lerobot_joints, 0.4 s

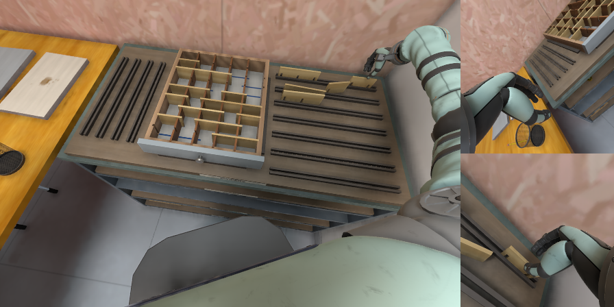R joints 35 64 -11 47 78 -59 16, 538 -659 95, 0 0 -100, 91 -41 0, 24, tips 12 21 104, 18 58 106, 4 58 106. L joints 26 120 -39 123 122 -28 -3, 403 389 229, 0 0 -100, -90 43 0, 25, tips 13 -20 104, 18 -58 105, 3 -58 105. Torso joints 242. Base. Camera 123 -20 587, 42 -15 -89, -27 -96 3
{"right_j1.pos": 35.2, "right_j2.pos": 64.2, "right_j3.pos": -10.7, "right_j4.pos": 46.8, "right_j5.pos": 78.4, "right_j6.pos": -58.9, "right_j7.pos": 15.9, "right_grip.pos": 30, "right_thumb_x.pos": 12.4, "right_thumb_y.pos": 20.9, "right_thumb_z.pos": 104.0, "right_index_x.pos": 17.7, "right_index_y.pos": 57.5, "right_index_z.pos": 105.6, "right_middle_x.pos": 3.5, "right_middle_y.pos": 58.3, "right_middle_z.pos": 105.5, "left_j1.pos": 26.4, "left_j2.pos": 120.4, "left_j3.pos": -38.5, "left_j4.pos": 122.9, "left_j5.pos": 122.2, "left_j6.pos": -27.5, "left_j7.pos": -3.1, "left_grip.pos": 31, "left_thumb_x.pos": 12.6, "left_thumb_y.pos": -20.1, "left_thumb_z.pos": 104.0, "left_index_x.pos": 17.9, "left_index_y.pos": -57.8, "left_index_z.pos": 104.9, "left_middle_x.pos": 3.1, "left_middle_y.pos": -58.2, "left_middle_z.pos": 104.9, "t1.pos": 242.3, "forward.pos": 0.0, "left.pos": 0.0, "turn_left.pos": 0.0}

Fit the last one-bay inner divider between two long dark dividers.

{"right_j1.pos": 35.5, "right_j2.pos": 62.1, "right_j3.pos": -11.0, "right_j4.pos": 43.5, "right_j5.pos": 77.2, "right_j6.pos": -55.9, "right_j7.pos": 13.4, "right_grip.pos": 13, "right_thumb_x.pos": 12.4, "right_thumb_y.pos": 27.6, "right_thumb_z.pos": 104.7, "right_index_x.pos": 17.7, "right_index_y.pos": 47.4, "right_index_z.pos": 105.7, "right_middle_x.pos": 3.5, "right_middle_y.pos": 49.7, "right_middle_z.pos": 105.6, "left_j1.pos": 26.4, "left_j2.pos": 120.4, "left_j3.pos": -38.5, "left_j4.pos": 122.9, "left_j5.pos": 122.2, "left_j6.pos": -27.6, "left_j7.pos": -3.1, "left_grip.pos": 32, "left_thumb_x.pos": 12.6, "left_thumb_y.pos": -20.3, "left_thumb_z.pos": 104.1, "left_index_x.pos": 18.3, "left_index_y.pos": -57.7, "left_index_z.pos": 104.8, "left_middle_x.pos": 2.6, "left_middle_y.pos": -58.2, "left_middle_z.pos": 104.9, "t1.pos": 242.3, "forward.pos": 0.0, "left.pos": -0.1, "turn_left.pos": 0.0}
